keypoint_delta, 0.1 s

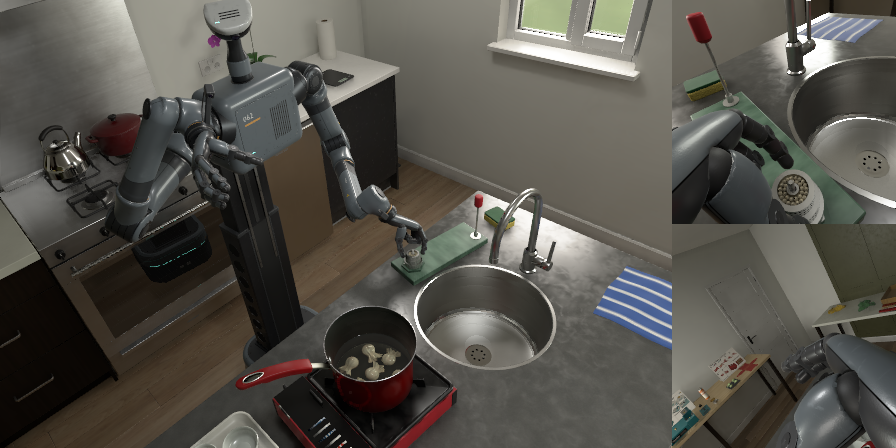R -244 516 824, 83 37 -40, -42 -5 -91, 96, tips 17 -13 122, 29 106 123, 6 107 125, -18 107 121. L 129 1112 1220, 6 90 -44, -96 -6 -26, 30, tips 16 -14 124, 26 -78 125, 6 -43 68, -13 -41 61. Base. Camera 2100, -7 62 78, 99 11 0

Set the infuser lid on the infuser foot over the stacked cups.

R500500500t500500500 L500494500496499499504499501t500501500i500499500m500500504r500501504 B500500500
